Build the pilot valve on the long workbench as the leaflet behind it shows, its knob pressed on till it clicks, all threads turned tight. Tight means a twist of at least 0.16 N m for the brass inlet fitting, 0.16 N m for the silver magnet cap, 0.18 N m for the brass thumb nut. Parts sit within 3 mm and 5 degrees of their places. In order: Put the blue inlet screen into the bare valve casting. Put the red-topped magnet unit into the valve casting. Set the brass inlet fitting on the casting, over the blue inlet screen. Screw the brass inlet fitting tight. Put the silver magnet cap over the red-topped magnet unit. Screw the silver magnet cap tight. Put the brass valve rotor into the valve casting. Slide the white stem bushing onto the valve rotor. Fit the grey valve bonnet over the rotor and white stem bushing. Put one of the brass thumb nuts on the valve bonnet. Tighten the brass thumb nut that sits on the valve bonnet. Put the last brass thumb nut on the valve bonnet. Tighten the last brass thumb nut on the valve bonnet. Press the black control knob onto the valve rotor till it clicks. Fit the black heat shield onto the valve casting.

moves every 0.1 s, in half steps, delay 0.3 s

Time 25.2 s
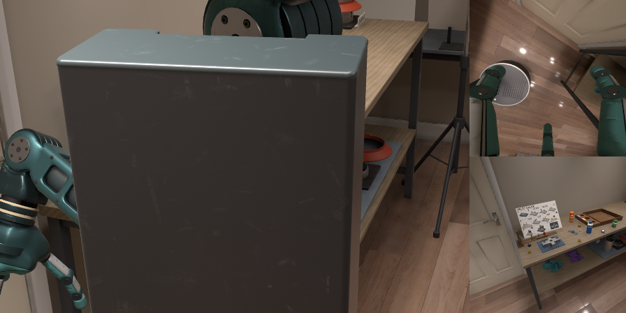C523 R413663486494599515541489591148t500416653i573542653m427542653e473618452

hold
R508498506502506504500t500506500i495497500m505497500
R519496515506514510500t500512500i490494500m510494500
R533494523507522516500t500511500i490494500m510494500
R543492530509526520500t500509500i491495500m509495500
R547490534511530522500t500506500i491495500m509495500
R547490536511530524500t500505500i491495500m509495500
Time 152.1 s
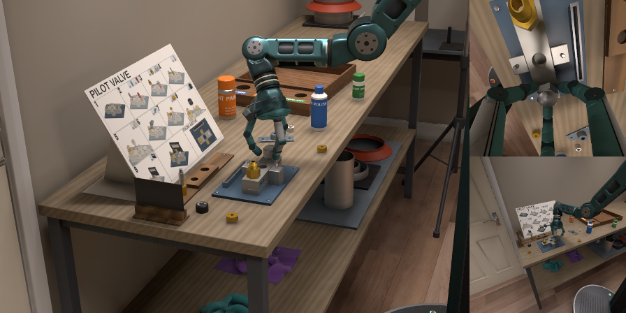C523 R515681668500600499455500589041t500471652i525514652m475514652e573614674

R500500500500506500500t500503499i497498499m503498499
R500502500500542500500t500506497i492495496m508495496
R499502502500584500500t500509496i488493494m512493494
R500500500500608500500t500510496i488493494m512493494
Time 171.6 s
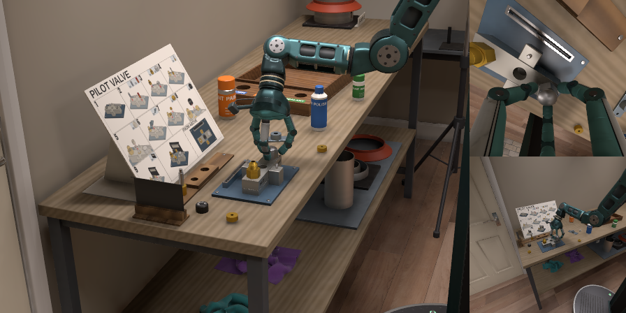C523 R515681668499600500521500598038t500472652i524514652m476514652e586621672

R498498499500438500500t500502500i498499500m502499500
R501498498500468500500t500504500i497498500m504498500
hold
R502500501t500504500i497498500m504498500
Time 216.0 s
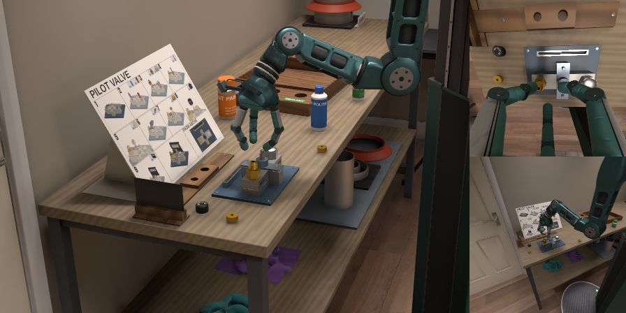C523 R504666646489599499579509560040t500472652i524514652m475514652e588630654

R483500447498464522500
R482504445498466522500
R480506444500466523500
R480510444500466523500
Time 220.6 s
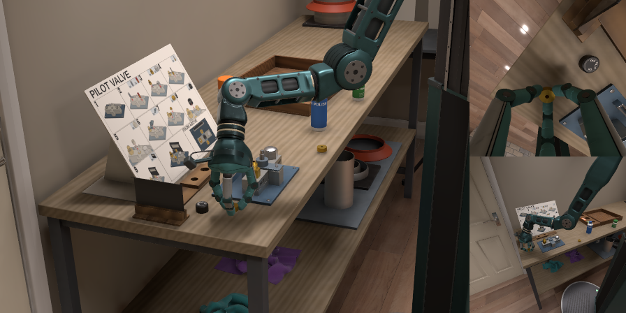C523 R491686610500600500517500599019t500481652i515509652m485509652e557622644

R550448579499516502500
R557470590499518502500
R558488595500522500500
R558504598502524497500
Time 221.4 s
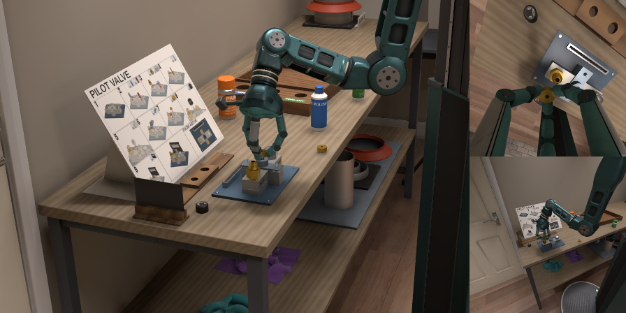C523 R510668640497600499538502592019t500481652i515509652m485509652e580629654

R512532514
R502522501
Ri484489490m516489490
R500504500i484489490m516489490
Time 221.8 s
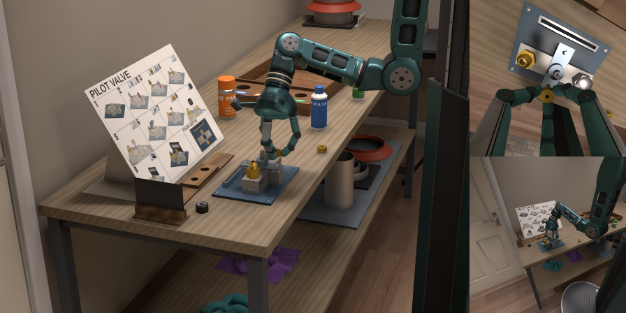C523 R518675651500600500549500587019t500481652i515509652m485509652e590630655

R500502500i484489490m516489490
R500502500i484489490m516489490
Ri484489490m516489490
Ri484489490m516489490
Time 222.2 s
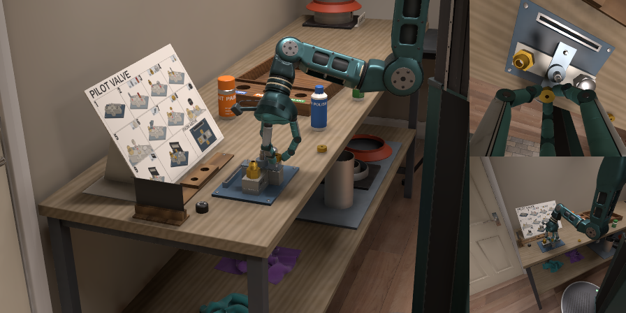C523 R518677651500600500549500587019t500481652i515509652m485509652e591630654

Ri484489490m516489490
Ri484489490m516489490
R499500502i484489490m516489490
R500504503i484489490m516488490
R502508501i484489490m516488490
R500512500i484489490m516488490
R500514500i484489490m516488490
R500512500500502500500t500515493i484489491m516488491
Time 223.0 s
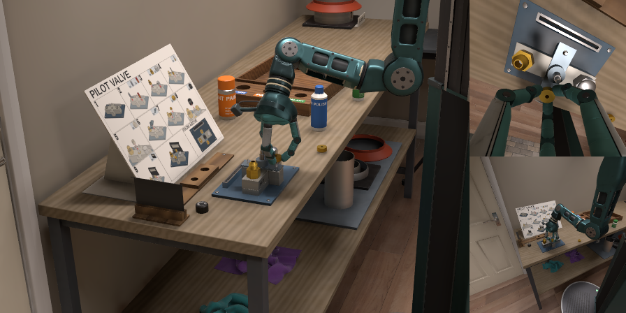C523 R518678651500600500549500587019t500481652i515509652m485509652e590630654

R500508500500508500500i485489491m516488491
R497504500500518500500i485489491m516488490
R497504500500540500500i485489491m516488490
R500504500500560500500i485489491m516488490
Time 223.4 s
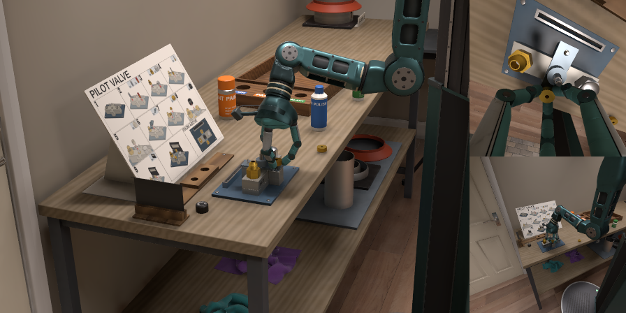C523 R518680651500600500549500587019t500482652i515509652m485509652e591630654

R500504500500570500500i485489491m516488490
R497504500500572500500i485489491m516488490
R497502500500572500500t500514493i485489491m516488490
R497502500502568501500i485489491m516488490
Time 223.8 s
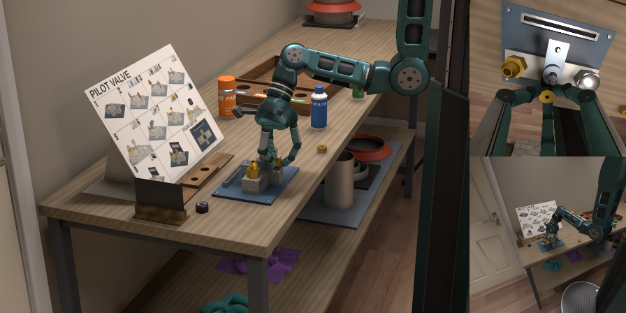C523 R518680651500600500569500572019t500482652i515509652m485509652e595630654

R497502500502544501500i485489491m516488490
Ri485489491m516487490
Ri485489491m516487490
Ri485489491m516487490
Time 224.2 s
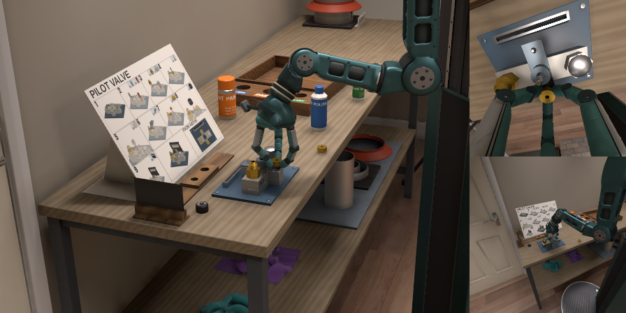C523 R518680651500600500595500531019t500482652i515509652m485509652e600629654

Rt500511495i488491493m512490493
R497500500t500504498i496497498m504497498
R498498499t500499500i501500500m499500500
Rt500499500
R498500499500498500500t500498500i501501500m499501500
Rt500498500i501501500m498501500
R500500500500492500500t500496500i503502500m497502500
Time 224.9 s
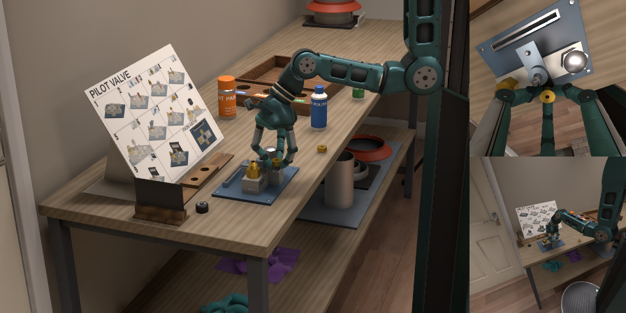C523 R518680651500600500597500524021t500481652i516509652m483510652e601629654

R500500500500458500500t500498500
R500500500501422498500
R499500502500398500500t500499500i502501500m498501500
R497500500500398500500t500501500i498499500m502499500
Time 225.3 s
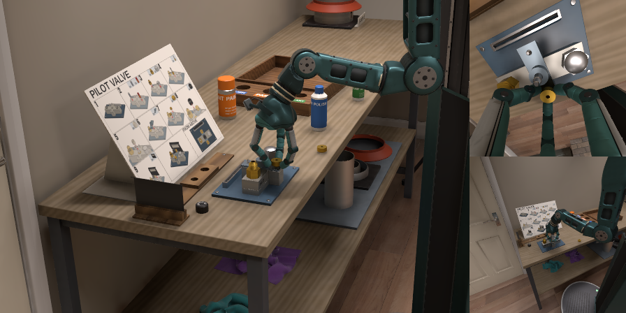C523 R518680651500600500597500526026t500478652i518510652m481511652e601629654

R497500500499434502500m502499499
R500498500498480499500t500504499i494496498m507496498
R502500501498538499500t500503500i498499500m502499500
R502500501501582498500t500502500i497498499m503498499
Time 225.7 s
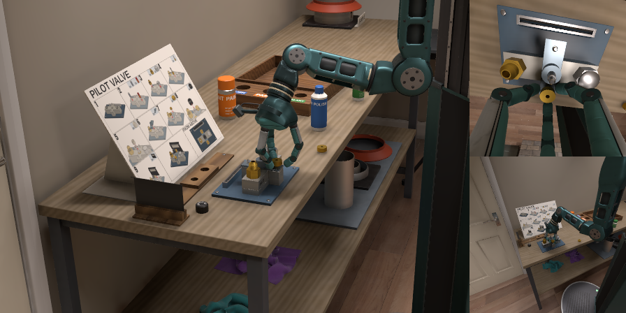C523 R518680651500600501563500577030t500477652i520512652m479512652e594630654

R501500498502604501500t500504498i493496496m508495496
R500500500502602501500t500505497
R498500499499566502500t500502499i498499499m501499499
R498498499499520502500t500499501i501501501m497501501
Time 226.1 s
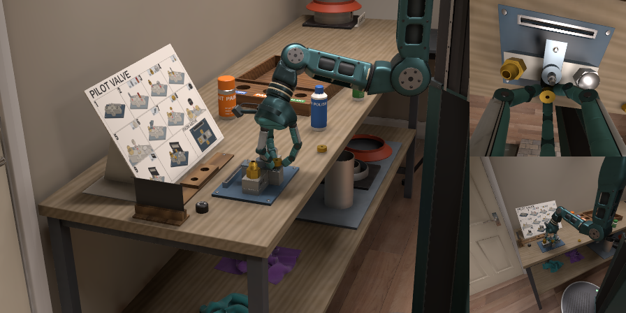C523 R518680651501600500569500573024t500480652i517510652m482510652e596630654

R500498500500462500500t500498501i502501501m497502501
R500500500502418501500
R500500500500392500500t500499500
R498500499500390500500t500501501i499500501m501500501
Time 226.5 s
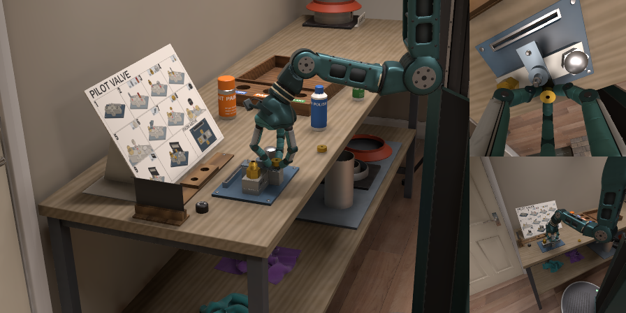C523 R518680651500600499597500525023t500480651i517510652m483510651e600629654

R497500500499424502500t500501500i498499500m502499500
R499500502500472500500t500505498i493496497m506496497
R502500501500536500500t500510496i487493493m512493494
R501500498501584498500i488493494
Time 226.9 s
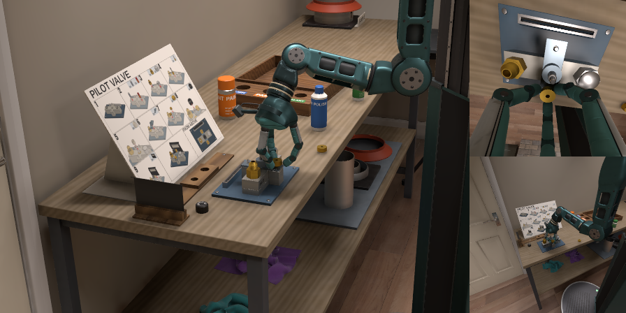C523 R518680651500600500562500579026t500478652i518511652m481511652e593630654

R503498500500608500500m511493495
R501498498500610500500i490494495m510494495
R501498498499576502500t500503499i496498498m504498498
Rt500500499i501500500m499500500
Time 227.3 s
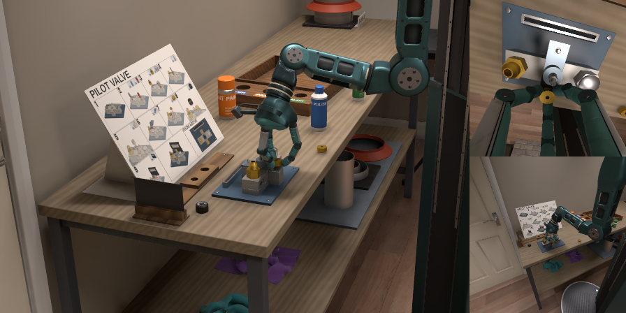C523 R518680651500600500565500576020t500482651i515509651m483510651e595630654

R501498498500474500500t500499500m499501500
R501500498500426500500t500498500i501501500m499501500
R501500498500396500500
R498500499499388502500t500498501m499500501
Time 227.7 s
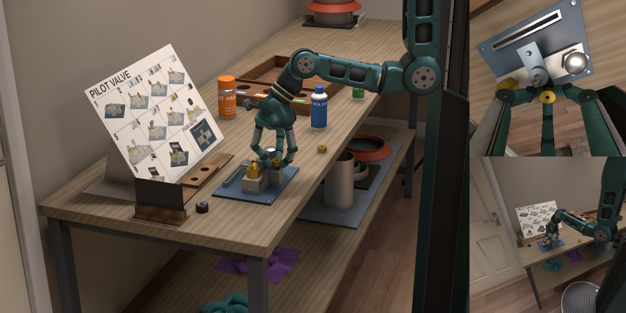C523 R518680651500600500597500525021t500481652i516509652m483510652e600629654

R497498500499416502500t500501500i497499499m502499500
Rt500505498i492495496m507496497
R500500500500524500500t500510496i487492494m512493494
R500500500501576498500
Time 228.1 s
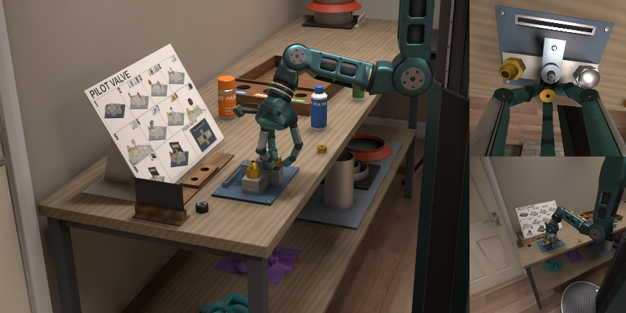C523 R518680651501600500564500577025t500479652i518510652m482511652e594630654

R503500500501606498500t500504498i492495496m508496496
R501500498502612501500t500505498i491495496m509495496
R501500498500584503500t500507497i489494495m510494495
R498498499500542503500i488493494m511494495
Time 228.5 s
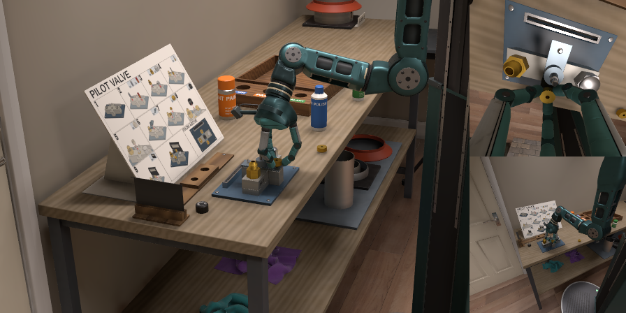C523 R518680651500600500562500579020t500482651i516509651m484509651e594630654

hold
Rm511494494
Ri489494494
Rt500503499i495497498m505497498
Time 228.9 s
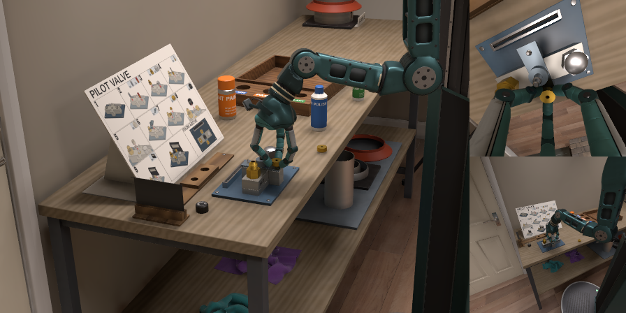C523 R518680651500600500597500525020t500482651i516509651m484509651e600629654

Rt500499500i499500500m500500501
R501500498500474500500i501500500m499501500
R501500498500432500500t500498500i501501500m499501500
R500502500498400499500
R500500500498386499500
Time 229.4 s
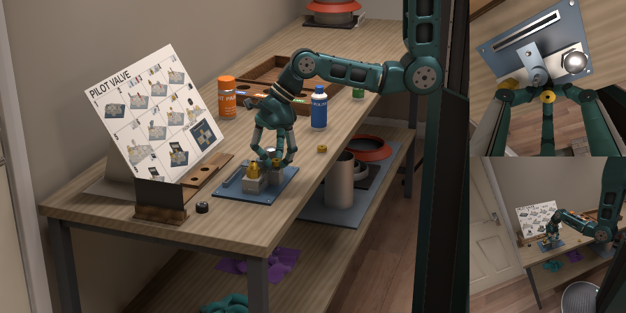C523 R518680651500600500597500524021t500481651i516509652m483510652e600629654

R497498500499408502500i498499499m501499499
R497498500499452502500t500504499i493496497m507496497
R500500500500510500500t500508497i487493494m511493495
R502500501501566498500t500508497i487493494m512493494
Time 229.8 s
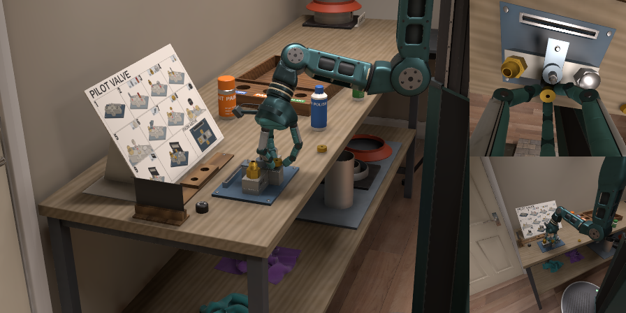C523 R518680651500600500559500580025t500479651i518510652m482510652e594630654

R503500500501602498500t500505498i490494495m510494495
R501500498500612500500t500506498
R501500498500592503500t500503499i494497498m506497498
R501500498500552503500t500501500i499500500m501500500
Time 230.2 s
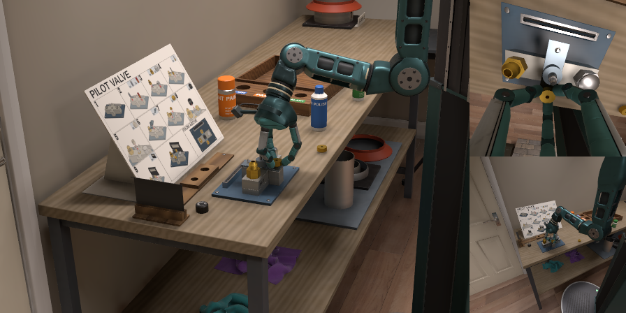C523 R518680651500600500566500576020t500482651i516509651m484509651e594630654

R501500498500498500500t500499500i501500500m499500500
R501500498500442500500t500499500
R500502500500406500500
R500500500500388500500
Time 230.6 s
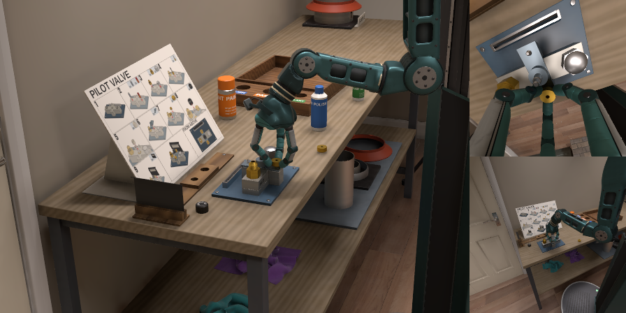C523 R518680651500600500597500525022t500481651i517510652m483510652e601629654

R497498500500402500500t500499501m499500501
R497498500499442502500t500503499i494497497m505497498
R497500500500498500500t500507497i489493495m510494496
R500500500500556500500t500509496i487492494m512493494
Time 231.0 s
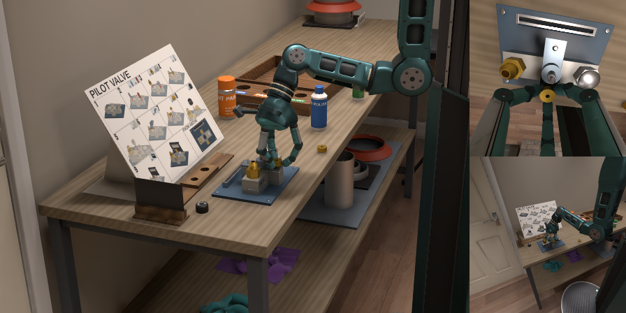C523 R518680651500600500562500578024t500480651i518510652m483510651e595630654

R501500498500596500500t500505498i492495496m508496496
R501500498500612500500
R501498498500600500500t500503499i495497498m505497498
R498498499500560503500t500501500i498499500m501499500
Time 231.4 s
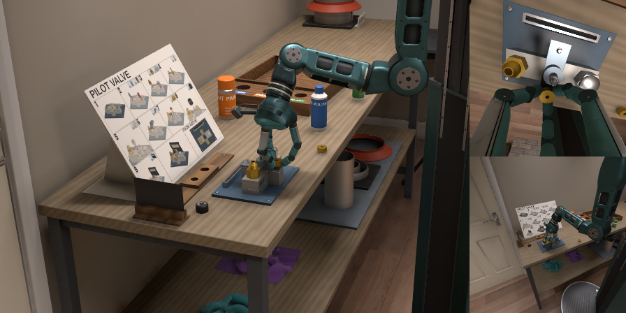C523 R518680651500600500563500578020t500481651i516509651m484509651e593630654

R498500499500508503500t500500499i501500500m499500500
R500500500500452500500t500499500m499501500
R500500500501412498500
R498500499500390500500
